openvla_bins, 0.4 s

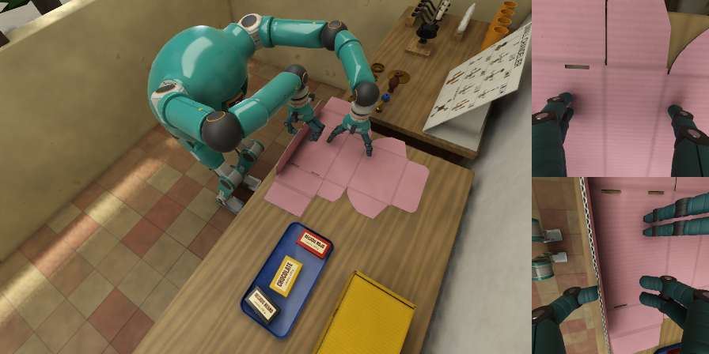R 139 -144 933, 24 61 76, 82 30 -49, 47, tips 0 -33 130, 12 31 131, -12 31 131. L 307 -117 965, 6 53 85, 85 42 -32, 126, tips 0 76 145, 12 -74 147, -12 -74 147. Base. Camera 785, -6 -53 -84

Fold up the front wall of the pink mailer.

147 163 120 127 129 127 85 128 129 127 128 128 128 128 128 128 128 128 128 128 128 128 239 128 128 128 128 128 128 128 128 128 128 128 128
